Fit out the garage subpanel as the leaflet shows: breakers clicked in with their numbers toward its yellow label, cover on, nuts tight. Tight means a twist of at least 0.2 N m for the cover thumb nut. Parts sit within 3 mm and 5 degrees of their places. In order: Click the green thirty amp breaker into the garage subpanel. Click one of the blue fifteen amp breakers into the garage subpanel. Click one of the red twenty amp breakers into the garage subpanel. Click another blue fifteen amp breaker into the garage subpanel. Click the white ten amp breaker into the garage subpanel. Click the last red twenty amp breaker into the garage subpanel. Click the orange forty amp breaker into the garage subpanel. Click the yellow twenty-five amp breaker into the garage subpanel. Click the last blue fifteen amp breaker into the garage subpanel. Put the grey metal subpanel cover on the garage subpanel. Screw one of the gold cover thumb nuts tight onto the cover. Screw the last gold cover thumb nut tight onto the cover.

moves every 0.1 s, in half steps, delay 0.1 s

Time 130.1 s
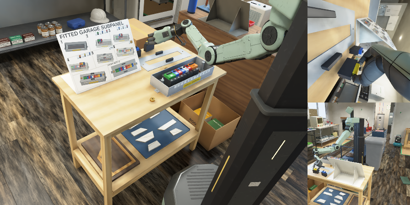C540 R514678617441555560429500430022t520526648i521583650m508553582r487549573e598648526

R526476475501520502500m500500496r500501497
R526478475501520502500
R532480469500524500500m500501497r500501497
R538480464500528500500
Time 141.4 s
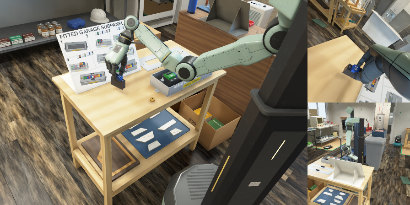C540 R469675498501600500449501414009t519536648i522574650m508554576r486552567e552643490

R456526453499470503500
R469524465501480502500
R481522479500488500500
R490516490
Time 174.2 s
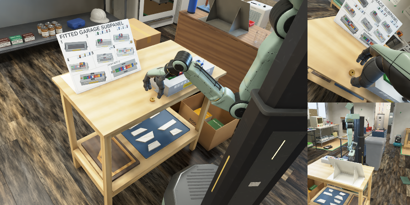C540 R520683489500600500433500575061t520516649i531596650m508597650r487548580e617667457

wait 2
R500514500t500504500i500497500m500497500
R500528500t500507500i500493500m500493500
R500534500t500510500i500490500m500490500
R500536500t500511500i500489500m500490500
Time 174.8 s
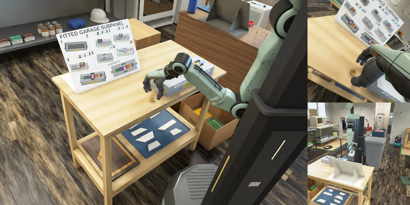C540 R519686489500600500433500575055t520519649i531593650m508593650r487548580e618667456

R500532500t500510500i500489500m500490500
R500526500t500509500i500490500m500490500
R500516500t499510500i500490500m500489500
R500508500t499510500i500495500m500495500
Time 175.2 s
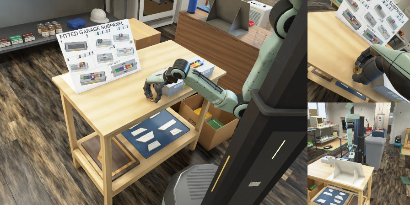C540 R519693489500600500433500575025t520533649i531578650m508578650r487548580e622668456

Rt500503500i500495500
Rt501502499i500499500m500498499
Rt501508497i499496499m500495498r500500497
Rt501514495i499494497m500492497r500500496
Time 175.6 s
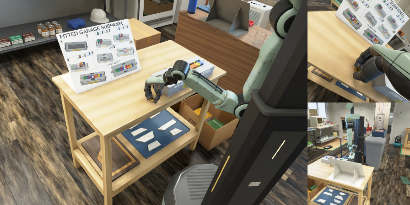C540 R519693489500600500433500575020t519536649i531574650m508576650r487548580e622668456

R503498501i499493497
R502482503t501514496i499492498m500492497r500500496
R503460508500496500500
R509438523500488500500r500500497
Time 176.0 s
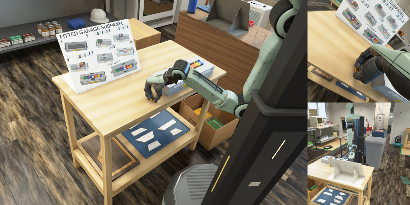C540 R520692489500600500433500575017t520537648i531573649m508575650r487548575e622668456

R518428541500480500500r500501497
R525434558500472500500
R529446567500466500500r500501497
R531452571502464499500
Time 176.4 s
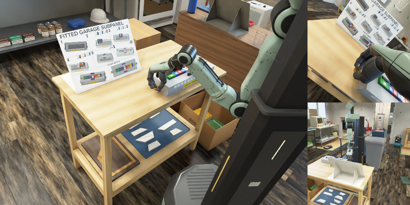C540 R523678497500600500423500564017t520537648i531573650m508574650r487549571e618667458

R531462571502464499500r500501497
R528476563500468500500
R522496546500478500500
R512510528502488499500r500501499
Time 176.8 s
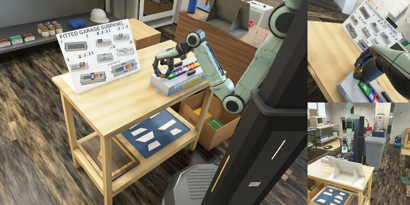C540 R530670512499600500409500541017t520537648i531573650m508574650r487550568e613666464

R503514512502494499500
R501510502
R502506499
R500502500
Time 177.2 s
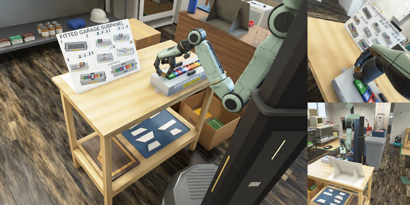C540 R532672516500600500406500535017t520537648i531573650m508574649r487551567e614666465

hold
hold
R499502498
R499504498
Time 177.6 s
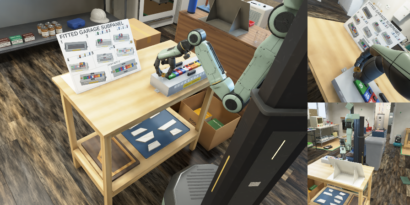C540 R532673516500600500406500535017t520537648i531573650m508574649r487551567e614666465

R500508500
R500508500
R502510499
R502510499500502500500
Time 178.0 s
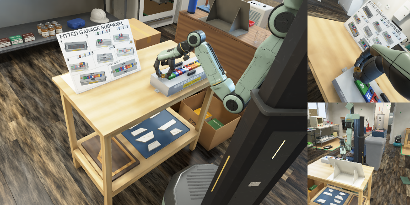C540 R531675516500600500406500535017t520537648i531573650m508574649r487551567e615667464

R500510500500516500500
R500510500500532500500
R500506500500548500500
R500502500500556500500
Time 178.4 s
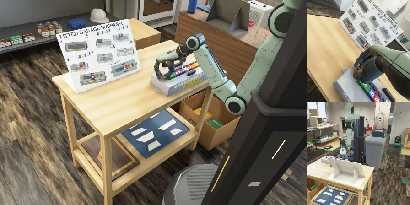C540 R531676516500600500414500551017t519537648i531573650m509574649r487551567e616667462

R500504500500546500500t503514496
R500504500500530500500
R502502499500516500500
hold
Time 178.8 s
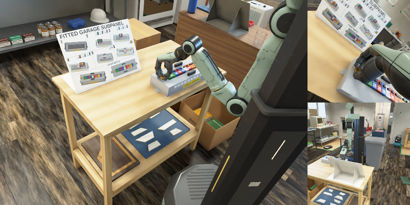C540 R531676516499600500434499575017t520537648i531573650m509574649r487551567e617667460

hold
R500502500t501511497i499495498m499494498
R501500502t500504499i500498499m500498499
R501498502t500499500i500501500m500501500
R499498503
R494498509i500501500m500501500
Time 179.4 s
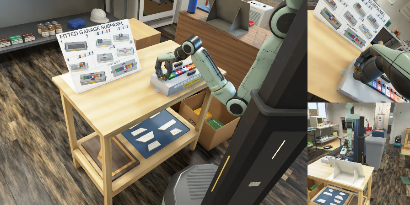C540 R531676516500600500434500575021t520535648i531574650m508575650r487551567e616667460

R485498513t500500499i500501500m500501500
R472498509t500499499i500503500m500503500
R462500504t500499499i500508500m500506500r500499504
R460500513m500506500r500499506
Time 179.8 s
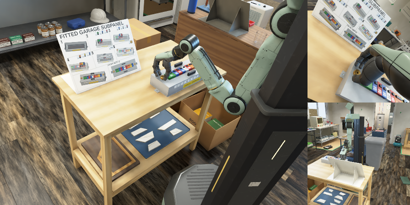C540 R528676518500600500434500575034t518524649i531576650m508578650r487551567e613667462

R468498527t501507499r500499507
R485498539t499509499r500499507
R507500542t496510499r500499506
R528500534t492507499i499500500r500499504
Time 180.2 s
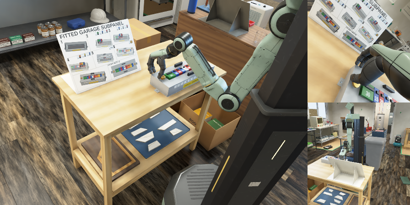C540 R522676523500600499434500575036t527527649i531583650m508583650r487549576e608666466

R542500520t490502500
R543500495t493497500
R531500474t497496501r500500501
R508500463t501496501
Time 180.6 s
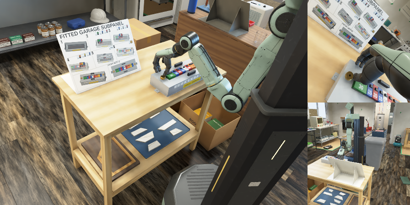C540 R531676524499600500434499575030t516533648i530583650m508583650r487549579e613667463

R489502459t502495501
R471500469t506496501
R459500487t508500500
R460500508t509504500
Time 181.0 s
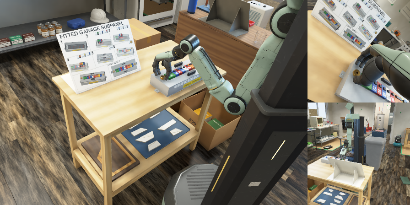C540 R528676518500600500434500575041t515522649i530583650m508583650r487549580e614667462

R466500528t506508499
R485500539500500500500t502510499
R505498543t498510499
R527498532t494507499
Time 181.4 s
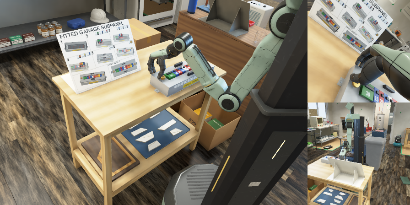C540 R522676523500600500434500575036t529528649i530583650m508583650r487549580e608666465

R541498521t491503500
R541500496t491498500
R532502473t494495501
R510502462t497493501
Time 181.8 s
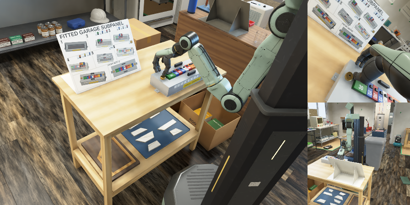C540 R530676525500600500434500575027t518536647i530583650m508583650r487549580e611666465

R489502459t500492501
R471500469t504493501
R459500487t508497501
R460500508t509503501
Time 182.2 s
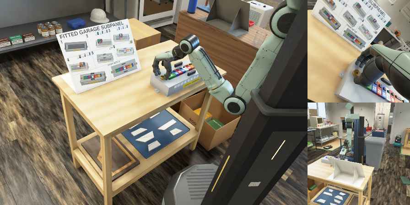C540 R528676518500600500434500575041t513522649i530583650m508583650r487549580e614667462

R465500526t507508500
R484500540t503512499
R505500543t499512499
R526500535t494510499
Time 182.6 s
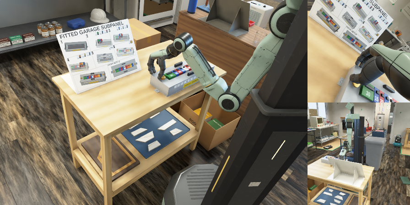C540 R522676523500600500434500575038t529526649i530583650m508583650r487549580e608666465

R542500522t491505499
R541500496t490499500
R531500474t494495500
R510500462t496493501
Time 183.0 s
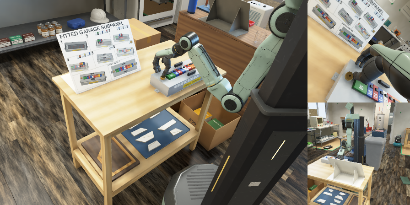C540 R531676524500600500434500575027t517536648i530583650m508583650r487549580e613667463

R489502459t499493501
R470500470t504493501
R459500487t508497501
R460500508t510502500
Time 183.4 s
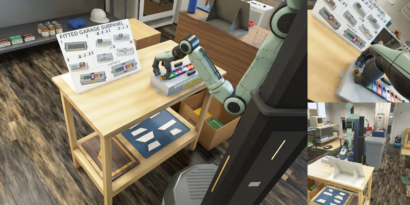C540 R528676518500600500434500575041t512522649i530583650m508583650r487549580e614667462

R465500526t508508500
R484500540t504512499
R503498544t499513499
R526498535t494510498
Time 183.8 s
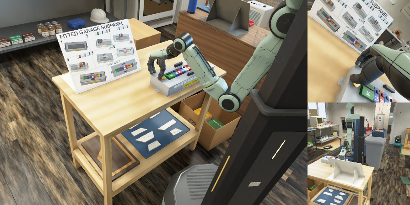C540 R522677523500600499434500575038t529525649i530583650m508583650r487549580e608666465

R542500522t491506499
R541502496t491499500
R531500474t494496501
R510500462t496494501
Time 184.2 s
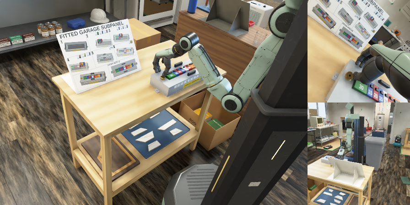C540 R530677525500600500434500575026t518537647i530583650m508583650r487549580e612666465

R491500462t500493501
R488500475t504493501
R492500488t508496501
R495500496t508499501
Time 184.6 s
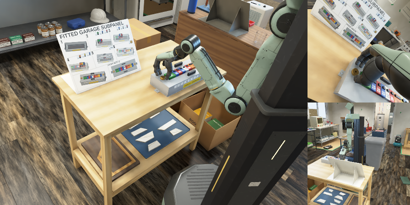C540 R530677519500600500434500575037t514527648i530583650m508583650r487549580e615667462

Rt506501501
Rt504503500
hold
R496500501t502504499
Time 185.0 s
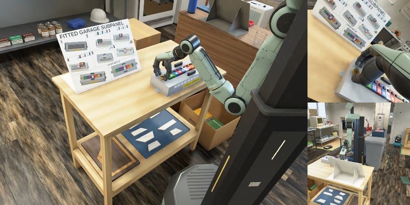C540 R530677518500600500434500575038t521525649i530583650m508583650r487549580e615667462

R482500498t501505499
R466500496
R461500510t501507499
R468500527t500509499
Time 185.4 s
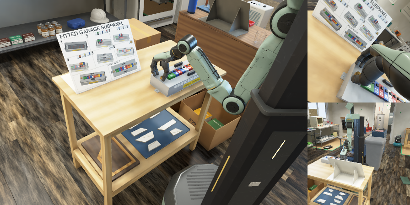C540 R524677518500600500433500575039t522524649i530583650m508583650r487549580e610666463

R489500541t498510499
R509498545t496508499
R529494536t493503499
R541490518t495499500
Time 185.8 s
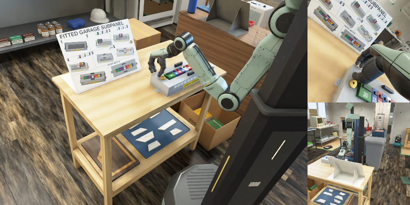C540 R525676527500600500434500575029t520534648i530583650m508583650r487549580e608666467

R539492490t499496501
R532500469
R512506460t501496501
R490510464
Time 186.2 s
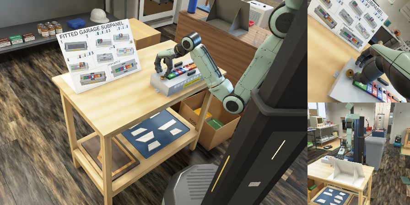C540 R532676522500600500434499575033t518530649i530583650m508583650r487549580e615667462

R468508474t502499500
R455504484t504501500
R456502506t506505499
R465500526t505510499
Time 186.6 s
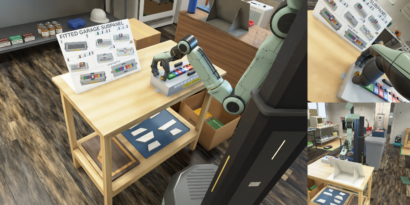C540 R525677518500600500433500575042t520521650i530583650m508583650r487549580e611666463

R487500541t501512498
R507498546t498510498
R529494539t494507499
R542488522t491503500
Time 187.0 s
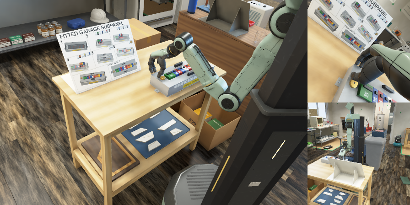C540 R524677525500600500434500575030t525534648i530583650m508583650r487549580e608666466

R542492493t495499500
R533500470t498496501
R510506462t500495501
R487510463
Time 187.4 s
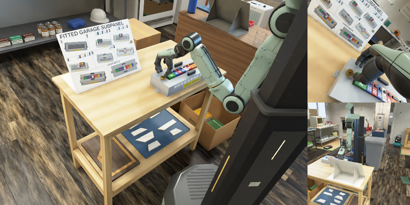C540 R532676523500600500434500575031t518532648i530583650m508583650r487549580e613667463

R468510474
R457506486t505500500
R456500506t507505500
R464498525t508510499
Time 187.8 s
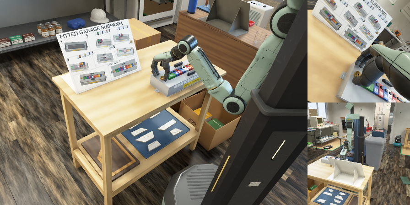C540 R525677518500600500433500575044t520519650i530583650m508583650r487549580e611666463

R485498542t503514498
R507498546t499512498
R528492537t494508499
R541488525t488509499
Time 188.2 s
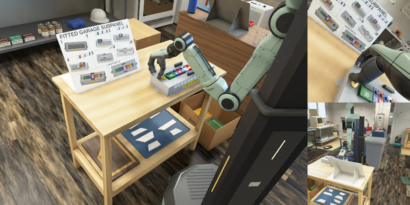C540 R524677524500600499434500575035t538528648i530583650m508583650r487549580e609666466

R548490506
R542500476t489498500
R512506460t495496500
R485510460t498494501
